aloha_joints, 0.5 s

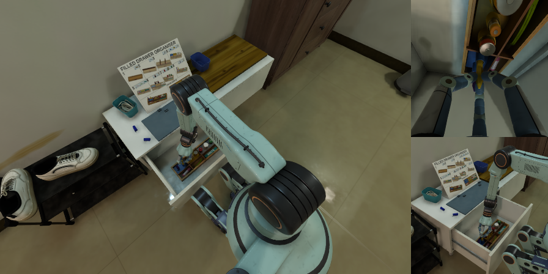R joints 6 71 88 60 29 131, 414 48 94, -10 41 -90, -95 22 21, 9, tips 0 -13 147, 11 6 147, -10 6 146. Torso joints 3. Base. Camera 71 167 1048, 34 -32 -89, -68 -73 0
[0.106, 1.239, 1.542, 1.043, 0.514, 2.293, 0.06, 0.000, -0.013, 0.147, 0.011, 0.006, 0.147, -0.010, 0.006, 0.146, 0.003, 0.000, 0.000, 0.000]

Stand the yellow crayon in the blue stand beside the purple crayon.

[0.106, 1.268, 1.514, 1.043, 0.513, 2.294, 0.00, 0.000, -0.005, 0.144, 0.003, -0.002, 0.141, -0.005, 0.003, 0.143, 0.002, 0.000, 0.000, 0.000]
